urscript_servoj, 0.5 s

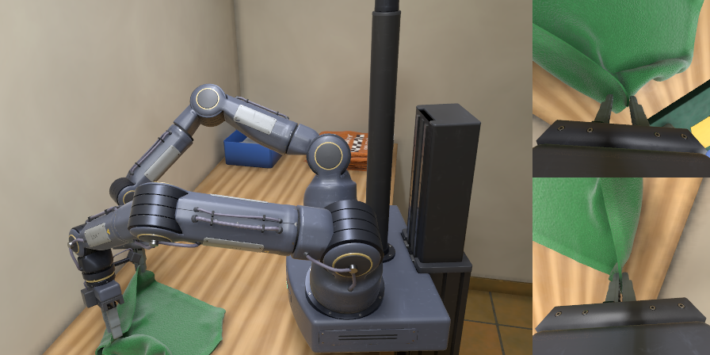R joints 5 65 20 73 -48 56 -54, 577 -122 70, 0 0 -100, 100 0 0, 3. L joints 0 75 24 59 -56 75 -100, 579 105 60, -12 21 -97, -62 75 24, 30. Torso joints 574. Base. Camera 166 941 809, 5 -91 -41, -100 -3 -5
servoj([0.0871, 1.1369, 0.3511, 1.2739, -0.8424, 0.9798, -0.9382]) # right
rq_move(247) # right
servoj([-0.0026, 1.3146, 0.4192, 1.0337, -0.9772, 1.3037, -1.7482]) # left
rq_move(186) # left
set_torso([0.574])
set_base([0.000, 0.000, 0.0000])

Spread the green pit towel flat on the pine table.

servoj([0.0873, 1.1369, 0.3513, 1.2738, -0.8425, 0.9798, -0.9390]) # right
rq_move(243) # right
servoj([-0.0046, 1.3217, 0.4192, 1.0221, -0.9748, 1.3114, -1.7564]) # left
rq_move(210) # left
